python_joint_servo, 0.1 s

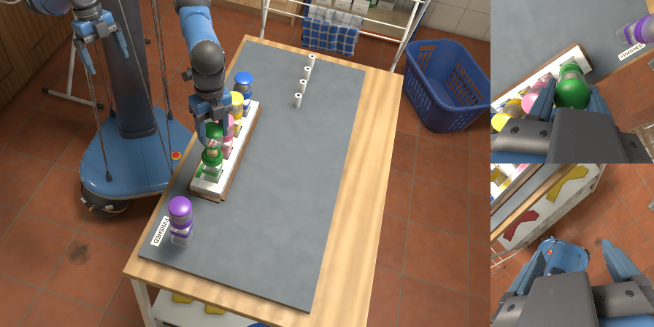R joints -29 -5 138 0 -114 0, 375 -55 1110, 28 16 -95, 48 -88 0, 94. L joints -6 33 77 -3 -102 18, 649 172 1066, 14 4 -99, 23 -97 0, 51. Torso joints 831. Base. Camera 1384 -16 1950, -56 22 -80, 27 96 7
right.servo_j([-0.499, -0.082, 2.409, 0.002, -1.996, 0.002])
right.gripper.move(0.094)
left.servo_j([-0.096, 0.577, 1.350, -0.050, -1.788, 0.316])
left.gripper.move(0.051)
torso.move(0.831)
base.move(0.000, 0.000, 0.000)

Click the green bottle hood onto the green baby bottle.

left.servo_j([-0.094, 0.570, 1.329, -0.050, -1.759, 0.316])
left.gripper.move(0.043)
